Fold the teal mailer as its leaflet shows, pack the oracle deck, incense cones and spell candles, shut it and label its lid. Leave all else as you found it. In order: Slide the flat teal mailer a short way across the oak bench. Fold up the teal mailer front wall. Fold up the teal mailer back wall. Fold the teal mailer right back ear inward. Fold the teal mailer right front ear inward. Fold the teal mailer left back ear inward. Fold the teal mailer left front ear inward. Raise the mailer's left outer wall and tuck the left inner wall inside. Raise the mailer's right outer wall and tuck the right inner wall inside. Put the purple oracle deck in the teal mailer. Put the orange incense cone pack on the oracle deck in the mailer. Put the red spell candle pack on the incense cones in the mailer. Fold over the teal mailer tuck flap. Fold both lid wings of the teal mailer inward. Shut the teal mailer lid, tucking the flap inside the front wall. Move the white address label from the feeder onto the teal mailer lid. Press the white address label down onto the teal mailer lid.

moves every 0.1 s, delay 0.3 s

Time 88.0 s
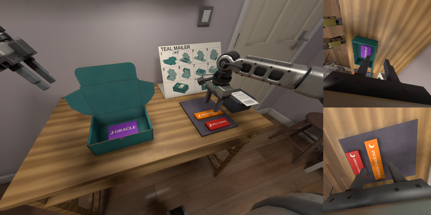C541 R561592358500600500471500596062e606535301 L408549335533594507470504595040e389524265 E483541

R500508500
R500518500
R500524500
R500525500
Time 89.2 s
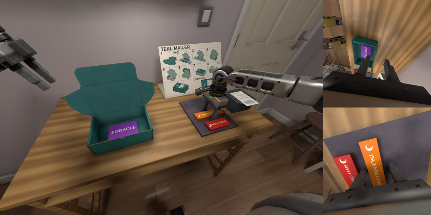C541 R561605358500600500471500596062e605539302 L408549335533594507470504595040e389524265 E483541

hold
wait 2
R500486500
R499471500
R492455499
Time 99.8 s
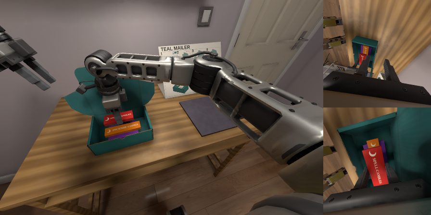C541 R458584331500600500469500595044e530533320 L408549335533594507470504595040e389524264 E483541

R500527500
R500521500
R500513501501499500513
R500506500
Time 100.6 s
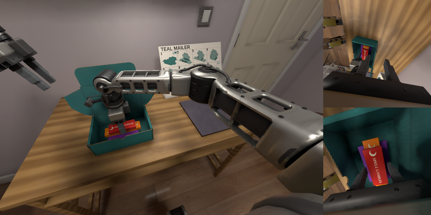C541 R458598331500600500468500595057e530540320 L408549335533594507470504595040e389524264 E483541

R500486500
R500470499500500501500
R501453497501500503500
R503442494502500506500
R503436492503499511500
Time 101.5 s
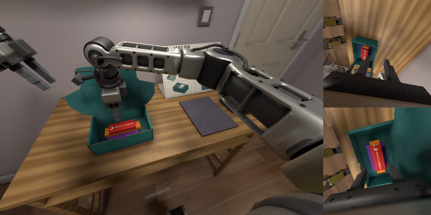C541 R459573329490599503468494595057e536528322 L408549335533594507470504595040e389524264 E483541

R491440522507498513500
R484453537507498512500
R479467547508498510500
R480480544507499507500
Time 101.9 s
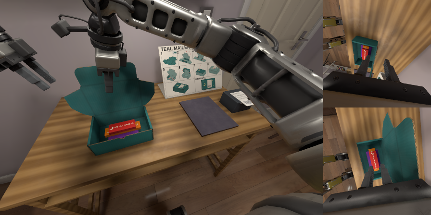C541 R459545330470595511469479593020e543517322 L408549335533594507470504595040e389524265 E483541

R485489534505499505500
R492496519
hold
R499501501
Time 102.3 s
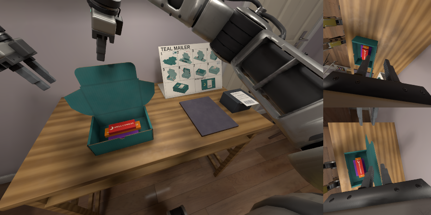C541 R451528347456588519471466589020e538512320 L408549335533594507470504595040e389524264 E483541

hold
L500501500
R498503504 L502508501
R496505509 L505517501501499500500
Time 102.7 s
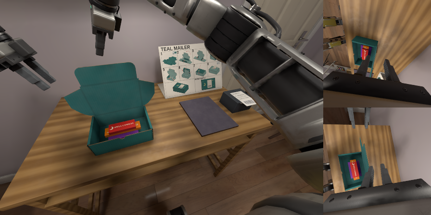C541 R449527352454586521471463588020e536511319 L408549335533594507470504595040e389524264 E483541

R495510514 L509527502
R495514516 L511533503
R496519511 L510529503
R498522504 L507521502500500500460
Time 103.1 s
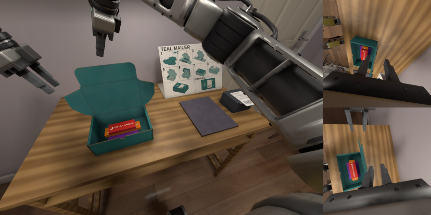C541 R448529355454586521471463588020e535512319 L410554336533594508469503595040e388526264 E483541

R500520500 L504510501
R501513498
R503505491499500500500 L500500500
R505498485496500499505 L500500500
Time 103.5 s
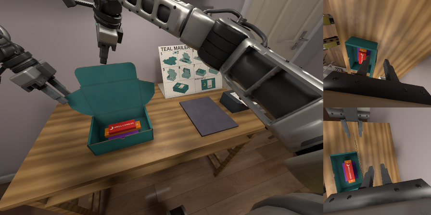C541 R447537359454586521471463588020e533516320 L414565337533594508469503595023e388532263 E483541

R506497484493500498500
R505500485492500497510
R504505487491500497500
R503511490491500497516
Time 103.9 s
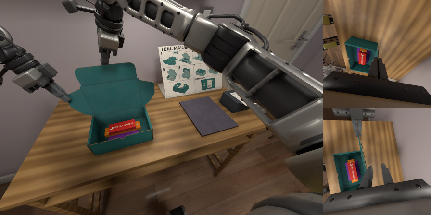C541 R448539354455587518471467590025e536518321 L414565337533594508469503595002e388532263 E483541

R502517492490500496500
R502523493489499496513
R502528493490499496500
R503529493491500496500
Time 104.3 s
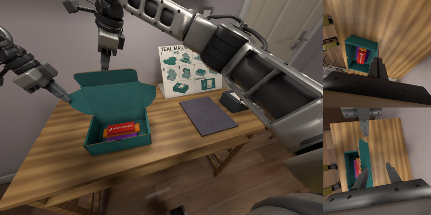C541 R450541350458590507470479593050e535518321 L414565337533594509470502595002e387532263 E483541

R504529493492500496500
R504527493494500497488
R503524495
R501520501500500499492
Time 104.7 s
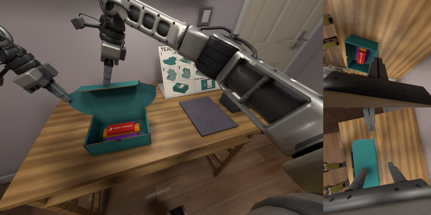C541 R450550346462592492469495595062e533522321 L414565337533594508469502595002e388532263 E483541

R500518503
R499515505500500499491
R499512505
R498508504501500500500
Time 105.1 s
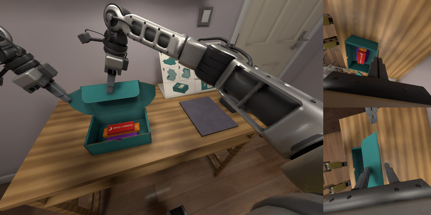C541 R451558344464592488469500595042e534527322 L414565337533594509469502595002e387532263 E483541

R499506503
hold
hold
R500502501501500500494
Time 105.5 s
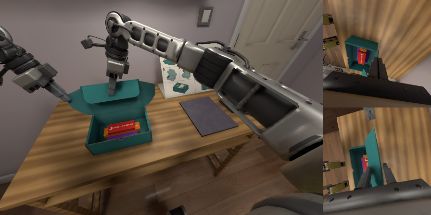C541 R451562345464593488469501595034e533529321 L414565337533594508469503595002e388532263 E483541

hold
R500500501 L500500500500500500500
R500491500500500500500
R501479499500500500527
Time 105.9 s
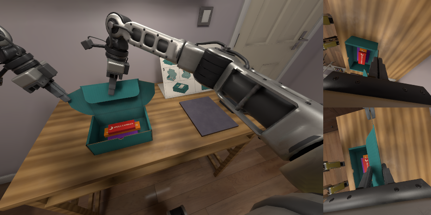C541 R451562345464593488469500595028e533529321 L414565337533594508469503595002e388532263 E483541

R503462504
R509456511501500500494
R522464519
R537477525
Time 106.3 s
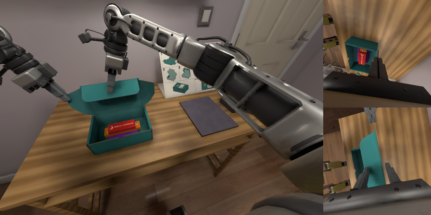C541 R451556345465593488469501595055e533527321 L414565337533594508469502595002e388532263 E483541

R547487525 L501500500
R550493521499500499500
R551498518499500498500
R552502516499500498500
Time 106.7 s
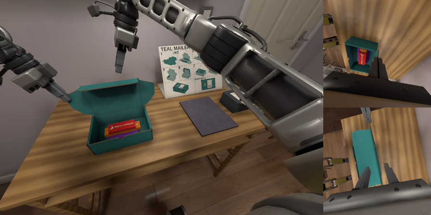C541 R463542354464593488469500595040e535518321 L414565337533594508469502595002e388532263 E483541

R551509513499500498500
R545516511500500498500
R527522507500500498500
R509525502
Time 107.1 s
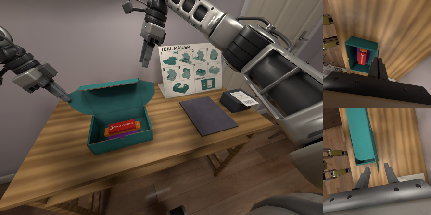C541 R486542362466593487469502595040e550519323 L414565337533594508469502595002e388532263 E483541

R500516500
hold
R499500500
hold
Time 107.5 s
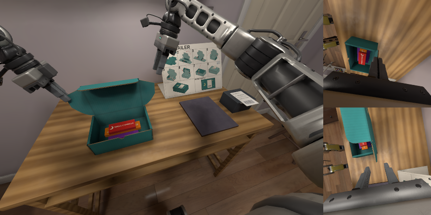C541 R495551364468594487469503595040e560524323 L414565337533594508469502595002e388532263 E483541

R499501499
R498507498
R497514498500501500500
R494523497
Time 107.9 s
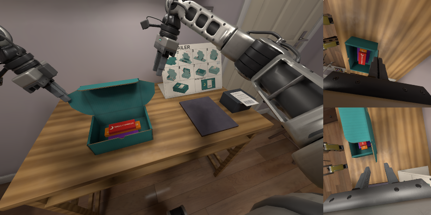C541 R495551364468594487469502595040e560525323 L414565337533594508469502595002e388532263 E483541

R491528496
R492525496
R494518497
R497509499
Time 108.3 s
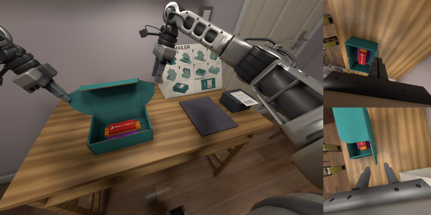C541 R493559363468594487470502595040e561528323 L414565337533594508469502595002e387532263 E483541

hold
R500500500
R500500500500500500460
hold
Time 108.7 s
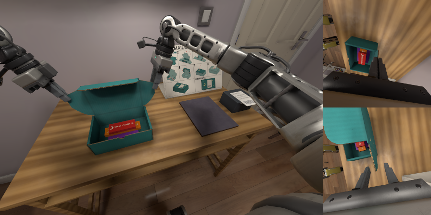C541 R491565362468594488470502595040e561532323 L414565337533594508469502595002e387532263 E483541

R500500500
hold
hold
hold
R501500497501508500500 L502500498500493500500
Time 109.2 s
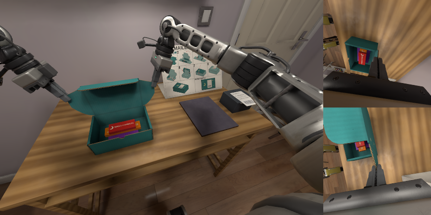C541 R491565362468594487470502595002e561532323 L414565337533594508469503595002e388532263 E483541

R502500494501517500500 L504500496501485500500
R503500491500524500500 L508500495501477500500
R502500490500530500500 L511500494500470500500
R501500490500534500500 L515500495499466500500
